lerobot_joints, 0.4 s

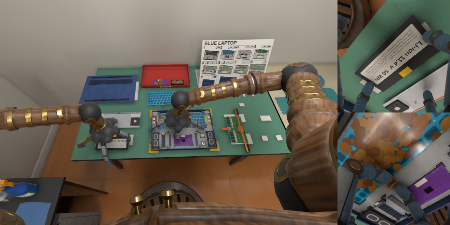R joints 46 73 -120 123 59 -75 -86, 474 -121 11, 0 2 -100, -99 15 0, 17, tips 0 -18 162, 146 0 157, 0 19 163, -146 0 157. L joints 57 83 -125 128 61 -68 -19, 462 228 31, 1 0 -100, 15 99 0, 143, tips 0 83 180, 116 0 177, 0 -80 179, -116 0 177. Torso joints 387. Base. Head -10 58. Camera 104 -11 817, 52 -9 -85, -17 -98 0
{"right_j1.pos": 45.5, "right_j2.pos": 73.5, "right_j3.pos": -119.7, "right_j4.pos": 122.6, "right_j5.pos": 58.8, "right_j6.pos": -74.6, "right_j7.pos": -86.0, "right_grip.pos": 9, "right_thumb_x.pos": 0.0, "right_thumb_y.pos": -18.1, "right_thumb_z.pos": 162.3, "right_index_x.pos": 146.4, "right_index_y.pos": 0.1, "right_index_z.pos": 156.9, "right_middle_x.pos": -0.3, "right_middle_y.pos": 18.5, "right_middle_z.pos": 162.9, "right_ring_x.pos": -146.1, "right_ring_y.pos": 0.1, "right_ring_z.pos": 157.2, "left_j1.pos": 56.6, "left_j2.pos": 82.9, "left_j3.pos": -124.7, "left_j4.pos": 128.2, "left_j5.pos": 60.6, "left_j6.pos": -68.4, "left_j7.pos": -18.6, "left_grip.pos": 73, "left_thumb_x.pos": 0.0, "left_thumb_y.pos": 82.7, "left_thumb_z.pos": 179.8, "left_index_x.pos": 115.7, "left_index_y.pos": 0.0, "left_index_z.pos": 176.8, "left_middle_x.pos": 0.0, "left_middle_y.pos": -79.6, "left_middle_z.pos": 179.1, "left_ring_x.pos": -116.1, "left_ring_y.pos": 0.0, "left_ring_z.pos": 176.7, "t1.pos": 386.8, "forward.pos": 0.0, "left.pos": 0.0, "turn_left.pos": 0.0, "pan.pos": -10.0, "tilt.pos": 58.1}

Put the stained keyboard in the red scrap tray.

{"right_j1.pos": 45.5, "right_j2.pos": 73.5, "right_j3.pos": -119.8, "right_j4.pos": 122.6, "right_j5.pos": 58.8, "right_j6.pos": -74.5, "right_j7.pos": -86.0, "right_grip.pos": 2, "right_thumb_x.pos": 0.0, "right_thumb_y.pos": -10.8, "right_thumb_z.pos": 163.5, "right_index_x.pos": 146.8, "right_index_y.pos": 0.1, "right_index_z.pos": 157.5, "right_middle_x.pos": -0.3, "right_middle_y.pos": 11.3, "right_middle_z.pos": 163.1, "right_ring_x.pos": -146.1, "right_ring_y.pos": 0.2, "right_ring_z.pos": 157.1, "left_j1.pos": 56.5, "left_j2.pos": 83.0, "left_j3.pos": -124.7, "left_j4.pos": 128.3, "left_j5.pos": 60.6, "left_j6.pos": -68.6, "left_j7.pos": -18.5, "left_grip.pos": 65, "left_thumb_x.pos": 0.0, "left_thumb_y.pos": 50.8, "left_thumb_z.pos": 176.0, "left_index_x.pos": 115.6, "left_index_y.pos": 0.0, "left_index_z.pos": 176.9, "left_middle_x.pos": 0.0, "left_middle_y.pos": -33.3, "left_middle_z.pos": 170.6, "left_ring_x.pos": -115.8, "left_ring_y.pos": 0.0, "left_ring_z.pos": 176.8, "t1.pos": 386.9, "forward.pos": 0.0, "left.pos": 0.0, "turn_left.pos": 0.0, "pan.pos": -10.0, "tilt.pos": 58.1}
